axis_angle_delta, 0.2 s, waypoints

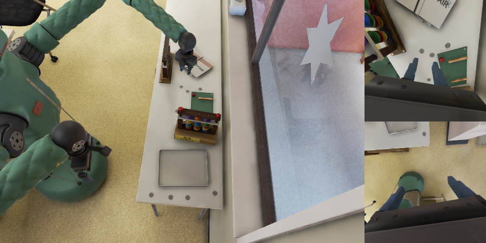R 470 -403 384, 0 0 -100, 0 -100 0, 110. L 868 192 142, -1 0 -100, 78 -63 0, 36. Base. Camera 731 -736 1221, 7 49 -87, 99 -10 3

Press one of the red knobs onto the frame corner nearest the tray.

right position: 0.0 0.0 0.0
left position: 3.8 -6.1 -6.4; rotation: -0.01 -0.01 -1.00 14.6
base: 0.0 0.0 0.0
